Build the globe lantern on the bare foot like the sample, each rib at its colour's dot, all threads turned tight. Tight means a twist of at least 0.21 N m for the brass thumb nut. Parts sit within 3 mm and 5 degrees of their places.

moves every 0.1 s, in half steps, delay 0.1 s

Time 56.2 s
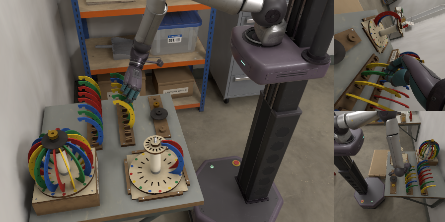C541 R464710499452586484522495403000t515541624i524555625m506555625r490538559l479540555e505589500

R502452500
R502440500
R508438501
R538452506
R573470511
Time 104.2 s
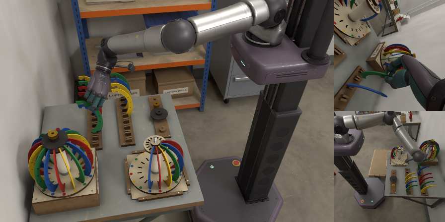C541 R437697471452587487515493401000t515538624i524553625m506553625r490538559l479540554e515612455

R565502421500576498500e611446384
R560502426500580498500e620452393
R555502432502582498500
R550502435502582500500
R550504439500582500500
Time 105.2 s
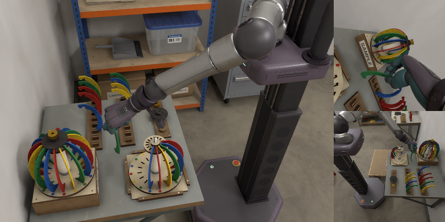C541 R460698443470587538416494447000t515538624i524553625m506553625r490538559l479540554e560594421

R544502438500580500500
R544502438500580500500e520532489
R547502434502580500500
R549502433502582500500
R555504430502580498500
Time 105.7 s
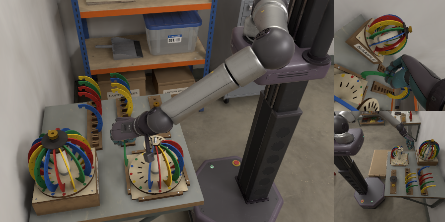C541 R470699429497588548400494504000t515538624i524553625m506553625r490538559l479540554e568599417

R559506430500574498500
R554514450500556498500
R544522476500536500500
R527526498500518500500
R514524504
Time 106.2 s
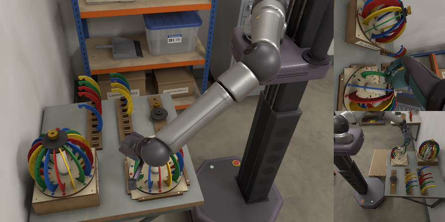C541 R482701416520587545414494551000t515538624i524553625m506553625r490538559l479540554e563609418

R505520505
R501514504
hold
R502502502
R502500502
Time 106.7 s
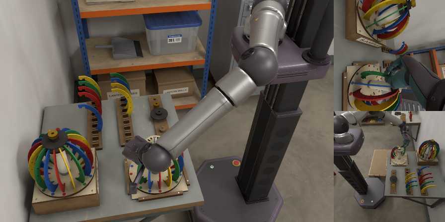C541 R484706416522587544416494553000t515538624i524553625m506553625r490538559l479540554e563612418

hold
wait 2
R501500504503502496500
R501502504505502495500
R499506504505502495500
R499508504
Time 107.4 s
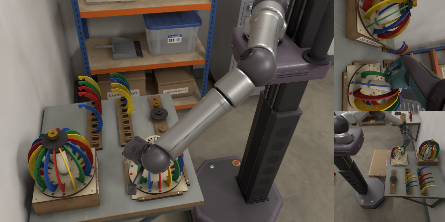C541 R484706416523586545416495554000t515538624i524553625m506553625r490538559l479540554e561613418

R502508502
R502506502
R504506503
R502506502
R502508502
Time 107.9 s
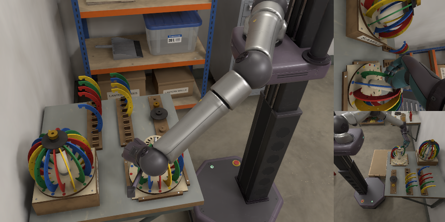C541 R484708417525585546416495554000t515538624i524553625m506553625r490538559l479540554e560615419

R502508500500498502500
R504508503
R504506501
R504504503500498500500
hold
